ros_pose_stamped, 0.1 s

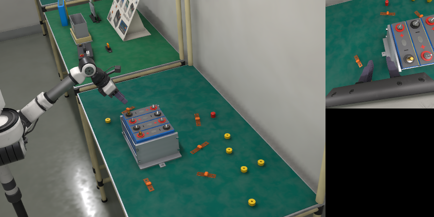R 574 484 157, 52 15 -84, 33 -94 4, 36. Base. Camera 771 -1079 1160, -1 82 -57, 100 -4 -8
pose: {position: {x: 0.5743, y: 0.4841, z: 0.1569}, orientation: {x: -0.945, y: -0.164, z: -0.282, w: 0.028}}
gripper: {position: 0.0365}
base: {forward: 0.0000, left: 0.0000, turn_left: 0.000}

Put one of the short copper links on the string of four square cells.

pose: {position: {x: 0.5785, y: 0.5337, z: 0.1348}, orientation: {x: -0.936, y: -0.203, z: -0.284, w: 0.048}}
